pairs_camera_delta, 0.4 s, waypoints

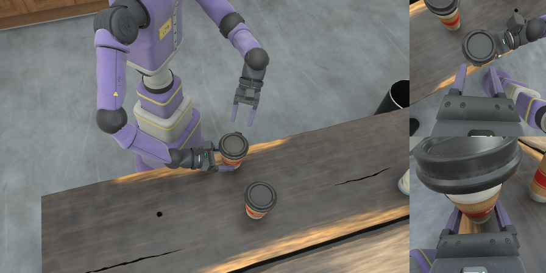R 75 70 1033, 95 2 30, 14 84 -52, 59. L 109 -49 951, -20 92 33, -95 -26 18, 40. Camera 1746, -1 -53 -85

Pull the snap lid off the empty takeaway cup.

R: position x=+5 y=-5 z=+4 rotation rx=-0.1 ry=-1.5 rz=-1.7 grip=-2 | L: position x=+0 y=+0 z=+0
